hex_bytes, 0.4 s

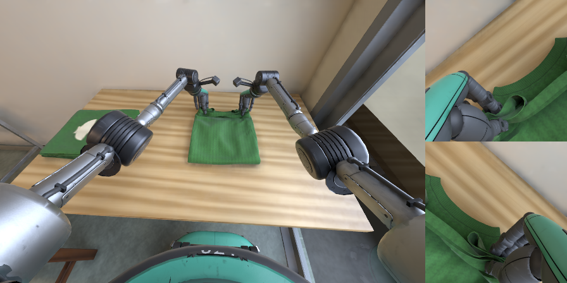R 143 468 554, -11 97 -20, -13 19 97, 0, tips 15 36 125, 21 51 126, 3 50 127, -12 47 122, -27 49 109. L -40 467 566, 10 97 -21, -20 -18 -96, 0, tips 16 -37 125, 21 -51 126, 8 -52 126, -12 -47 122, -28 -49 109. Base. Head 3 46. Camera 1307, 0 79 62, 100 1 0

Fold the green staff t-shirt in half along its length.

7E286184879E8107EEFFF8008008008008008008008008008008008008008008007DB7A08468637FA80FFFF800800800800800800800800800800800800800800800800800800800800
